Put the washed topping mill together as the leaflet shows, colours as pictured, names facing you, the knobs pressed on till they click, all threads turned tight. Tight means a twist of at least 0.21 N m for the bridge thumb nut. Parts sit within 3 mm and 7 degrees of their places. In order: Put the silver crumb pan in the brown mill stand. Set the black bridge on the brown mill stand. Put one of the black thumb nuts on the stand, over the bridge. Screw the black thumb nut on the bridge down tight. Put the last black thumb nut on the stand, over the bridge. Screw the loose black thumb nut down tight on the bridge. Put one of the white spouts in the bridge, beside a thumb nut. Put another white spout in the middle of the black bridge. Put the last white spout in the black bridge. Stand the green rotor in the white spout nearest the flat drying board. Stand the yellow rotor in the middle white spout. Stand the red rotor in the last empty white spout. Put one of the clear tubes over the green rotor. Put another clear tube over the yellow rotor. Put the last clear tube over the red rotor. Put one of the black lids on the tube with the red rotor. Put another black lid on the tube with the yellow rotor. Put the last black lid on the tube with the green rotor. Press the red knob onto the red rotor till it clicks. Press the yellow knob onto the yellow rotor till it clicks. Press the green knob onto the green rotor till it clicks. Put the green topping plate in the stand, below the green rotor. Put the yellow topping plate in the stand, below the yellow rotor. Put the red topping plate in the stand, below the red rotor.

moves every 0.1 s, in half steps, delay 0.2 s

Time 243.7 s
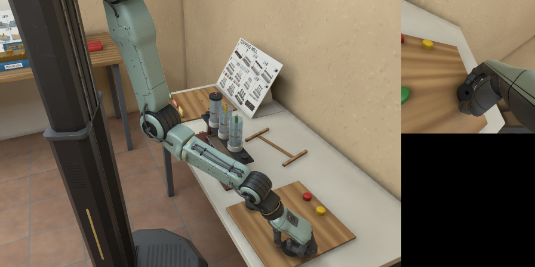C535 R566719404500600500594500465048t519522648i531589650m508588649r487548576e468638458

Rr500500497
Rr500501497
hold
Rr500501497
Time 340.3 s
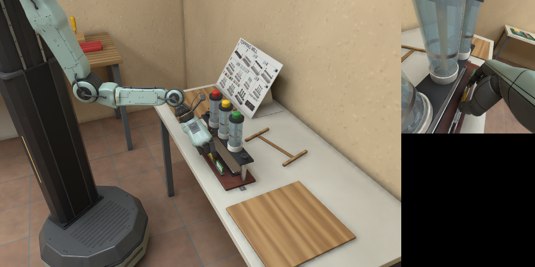C535 R508711515530593520539508408030t519522649i519587650m508554576r487552568e390648537

R501488498
R498490499498500499500
R484494498494500498500
R469498494493500496500
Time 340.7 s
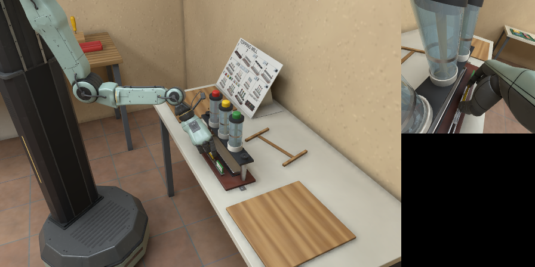C535 R508709515530593520539507408030t519522649i519587650m508554576r487552568e390648537

R463500492491500495500
R465498493489500495500
R478500496
hold
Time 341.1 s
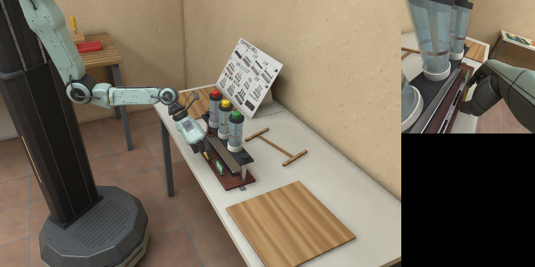C535 R501709513532594514539500408030t519522649i519587650m508554576r487552568e383650538

hold
hold
hold
hold
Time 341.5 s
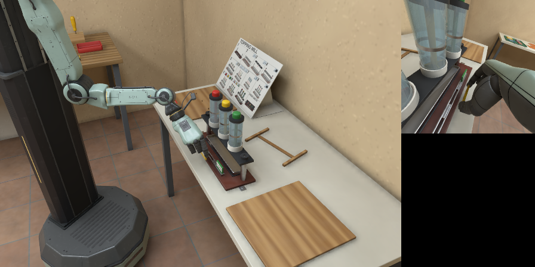C535 R500709513533594512539498408030t519522649i519587650m508554576r487552568e380651538

hold
hold
R500502500
R500506500
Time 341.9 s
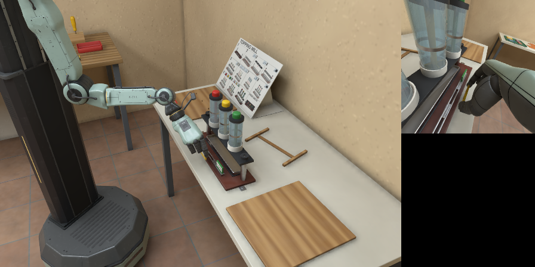C535 R500709513533594512539498408030t519522649i519587650m508554576r487552568e380651538

R498510499
R500510500
R501510498
R501510498
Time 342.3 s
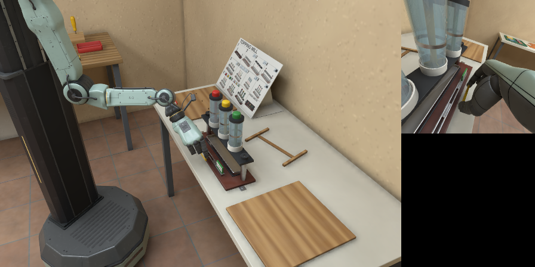C535 R499710513533594512539499408030t519522649i519587650m508554576r487552568e380651538

R500512500
R500510500
R500510500
R500510500
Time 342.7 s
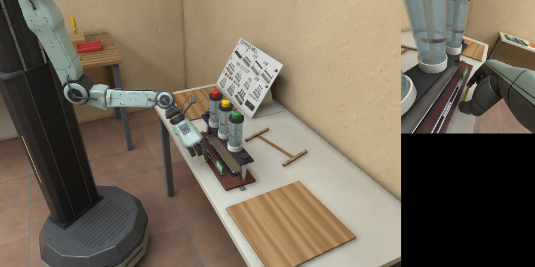C535 R500713513533594512539499408030t519522649i519587650m508554576r487552568e380651538

R500510500
R500510500
R500510500
R500510500
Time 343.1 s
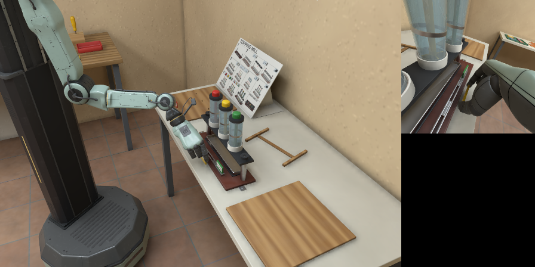C535 R500715513533594512539498408030t519522649i519587650m508554576r487552568e380650538

R500510500
R500510500
R500510500
R498514499
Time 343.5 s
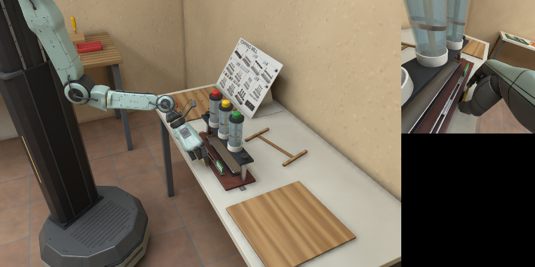C535 R500717513533594512539498408030t519522649i519587650m508554576r487552568e381650538

R500500500
hold
hold
hold
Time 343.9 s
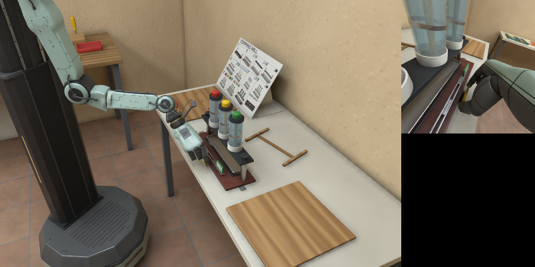C535 R500717513533594512539499408030t520522649i520587650m508554576r487552568e381650538

hold
hold
R498492499
R498482501
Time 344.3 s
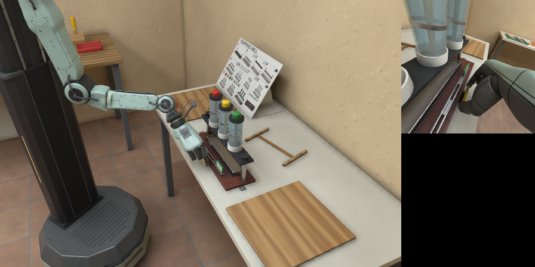C535 R500717513533594512539499408030t519522649i520587650m508554576r487552568e381650538

R498472501
R500470500
R500472500
R502478501
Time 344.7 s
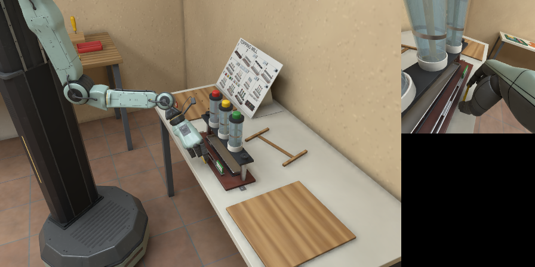C535 R499713513533594512539498408030t519522649i520587650m508554576r487552568e380651538

R500488500
hold
hold
R500500500
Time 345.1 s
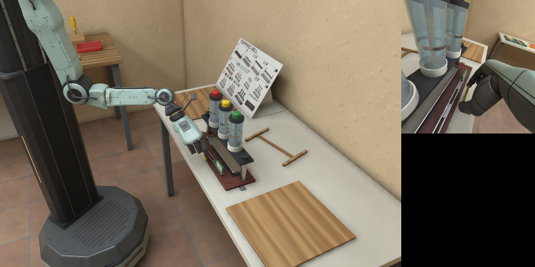C535 R500709513533594512539498408030t519522649i520587650m508554576r487552568e380651538

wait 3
R500480500
R499458504
R495446519
R489448541
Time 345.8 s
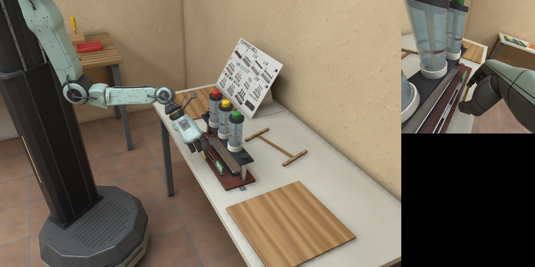C535 R500706513533594512539498408030t519522649i520587650m508554576r487552568e379651538

R480464567499500502500
R474482588
R472494596499500502500
R472504598
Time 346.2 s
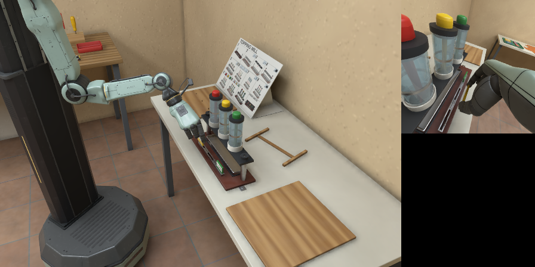C535 R496697524533594512538498408030t519522649i520587650m508554576r487552568e377651540

R471508600
R471508600501498502500
R471510600
R474514599501500502500
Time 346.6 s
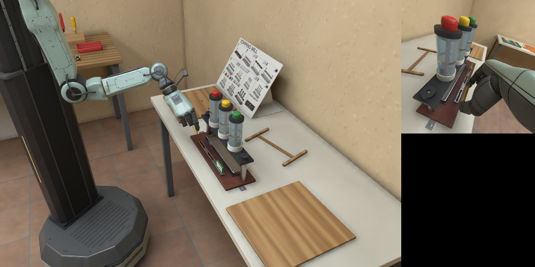C535 R490697545532594511538498408030t519522649i520587650m508554576r487552568e373651542

R476528591
R477542579501500502500
R485554550
R494556521
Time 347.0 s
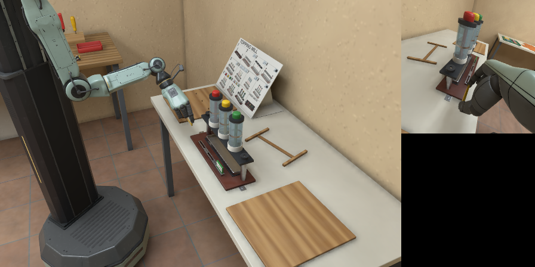C535 R484702566532594511538498408030t519522649i520587650m508554576r487552568e374651546

R498548506
R498534501
R498518499
hold
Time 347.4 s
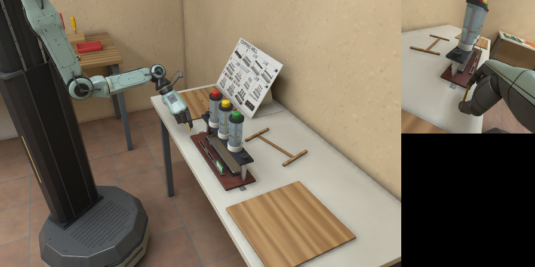C535 R483713571531594511538499408030t519522649i520587650m508554576r487552568e376651547

R500500500
hold
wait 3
R498502499503500497500
R493504496507500488500
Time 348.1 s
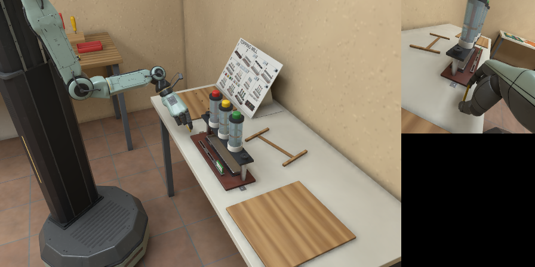C535 R483714571531594512538499408030t519522649i520587650m508554576r487552568e376651547

R491506494508500486500
R495508497
R500510500
R502508501
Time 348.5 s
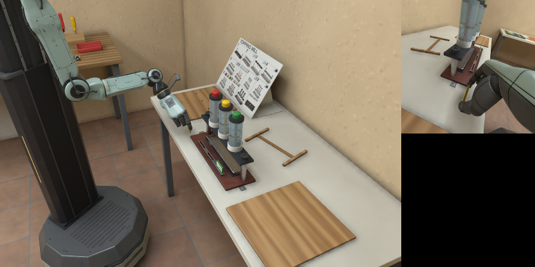C535 R482715570536592515538500408030t519522649i520587650m508554576r487552568e372651545

R502506501
R500506500
R498504499
R498504499
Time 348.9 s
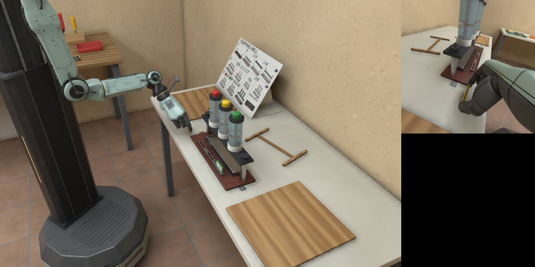C535 R482717570538591516538500408030t519522649i520587650m508554576r487552568e372651545

R500504500
R500504500
R500506500
hold
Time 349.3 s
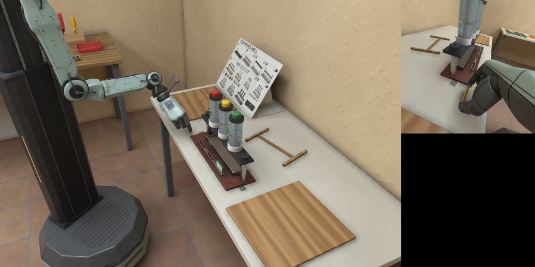C535 R482717570538591516538500408030t519522649i520587650m508554576r487552568e372651545

R500500500
hold
hold
hold
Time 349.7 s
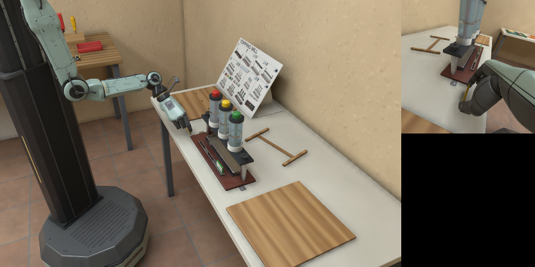C535 R482717570538591516538500408030t519522649i520587650m508554576r487552568e372651545

hold
Rt502518497
Rt502514498i502488498
Rt500505500i500496500
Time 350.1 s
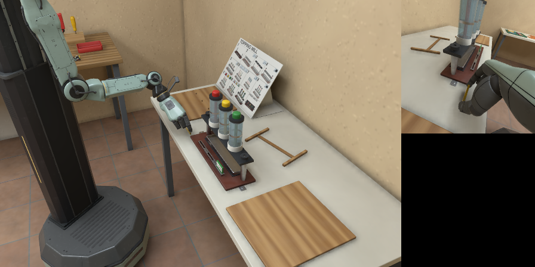C535 R482717570538591516538500408030t519522649i520587650m508554576r487552568e372651545

Rt499500500i500501500
Rt500499500
Ri500501500
Rt500499500
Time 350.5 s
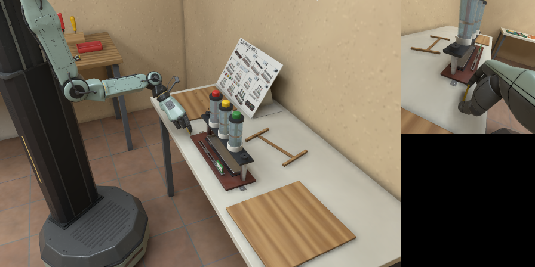C535 R482717570538591516538500408031t520521649i520588650m508554576r487552568e372651545

Rt500497500i500503500
hold
Rm500500501r500500501
Rt500501500i500502500m500499506r500498505
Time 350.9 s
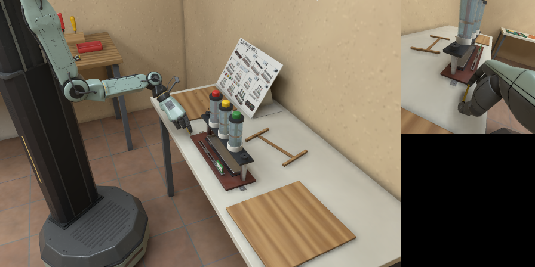C535 R482718570538591516538500408035t519519649i519591650m508554576r487552568e372651545

Ri500501500m500500507r500499506
Rm500500507r500499506
Rm500500507r500499506
Rm500499506r500499505
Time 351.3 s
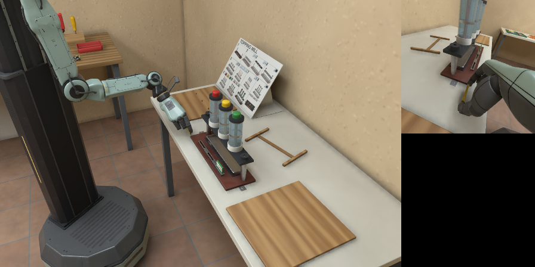C535 R482718570538591516538500408036t519519649i519593650m508554582r487550573e372651545

Rm500499505r500499504
hold
R500492500t500498500i500503500
R500472500t500497500
